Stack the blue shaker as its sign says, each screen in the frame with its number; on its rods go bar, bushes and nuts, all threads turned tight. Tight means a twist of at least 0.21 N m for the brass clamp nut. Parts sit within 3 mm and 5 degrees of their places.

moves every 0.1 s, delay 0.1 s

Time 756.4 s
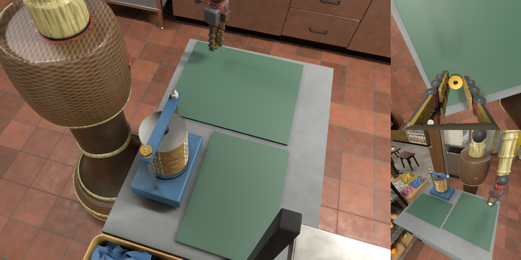C557 R511711488501600501454501411027e464545472

R482462446499467501500
R482462447499467500500
R482462447499467500500
R482461446498467501500
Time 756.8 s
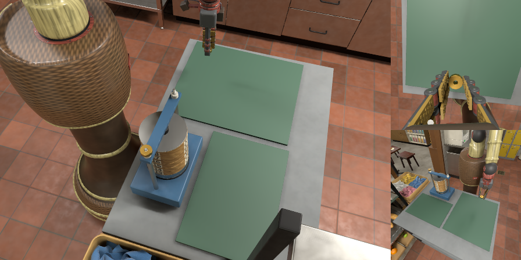C557 R504697469501600501493501400027e455535461

R482461445498467501500
R483461446499467501500
R482461446499467501500
R482461446498467500500
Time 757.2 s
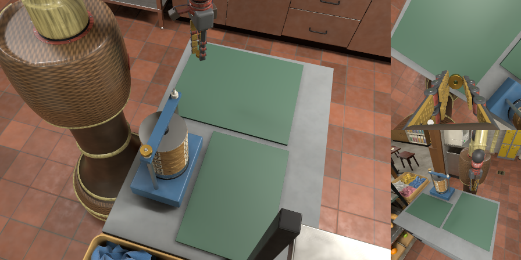C557 R497682447501600501540501408027e441524449

R482461446498467500500
R482461446498467501500
R482461446499468501500
R483461447499468501500
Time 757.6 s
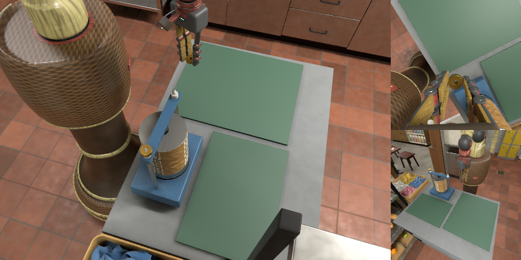C557 R489664422501600501581500441027e423514441

R483461448498468501500
R484464450498469501500
R486473458499475501500
R489485469499481501500
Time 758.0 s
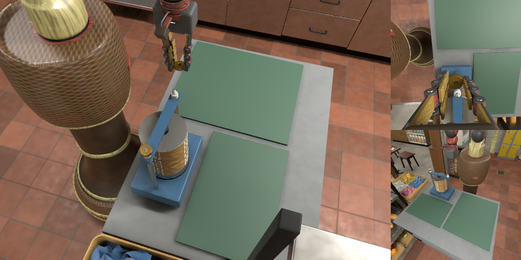C557 R483651403501600501597499477027e415511440

R493499482499486500500
R497507491499490500500
R499508498499495500500
R499503500
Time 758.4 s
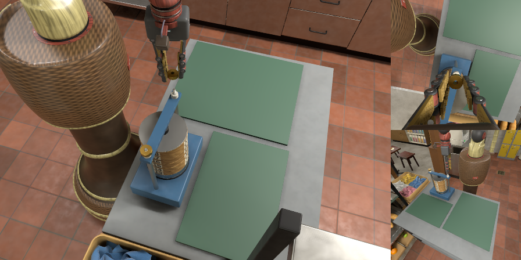C557 R480650394500600501600500500027e415511437

hold
R498498501500500500500
hold
hold
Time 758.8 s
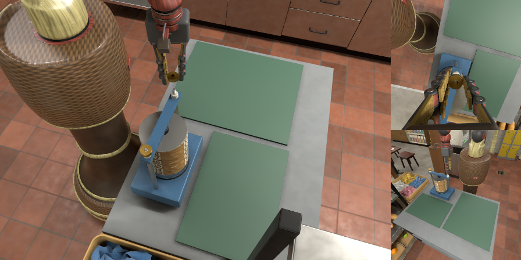C557 R480651394500600500600500500027e415511437

hold
hold
hold
R498499502
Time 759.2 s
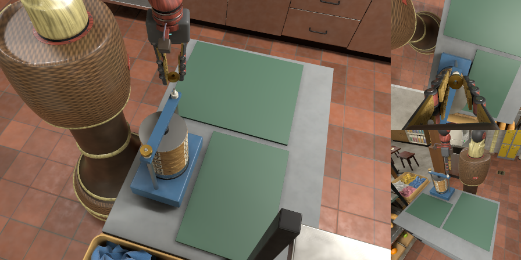C557 R481651394500600500600500500027e416511437

hold
hold
hold
R499502497
R500506493
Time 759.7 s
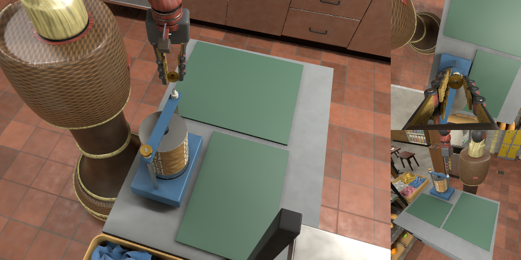C557 R480651394500600500600500500027e416511437

R500510494
R499511498
R498510501
R498507502
